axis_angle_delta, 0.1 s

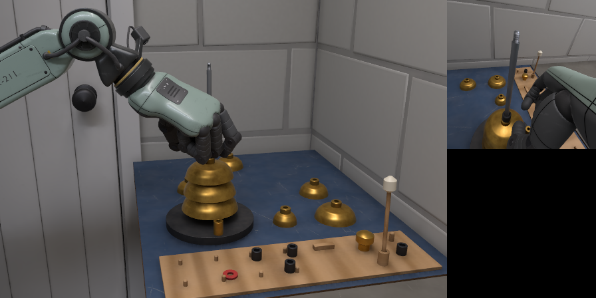R 581 -28 140, 27 33 -90, 77 -64 0, 13, tips 23 33 129, 23 77 130, 8 53 79, -13 51 70. Base. Camera 410 -749 400, 26 91 -32, 96 -27 0

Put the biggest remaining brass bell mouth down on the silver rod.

position: 1.0 -2.1 0.2; rotation: 0.10 -0.03 0.99 2.3; gripper: 1.5; thumb: 0.0 -0.1 0.0; index: 0.0 0.2 0.0; middle: 0.0 0.0 0.7; ring: 0.0 -0.1 0.6
base: 0.0 0.0 0.0
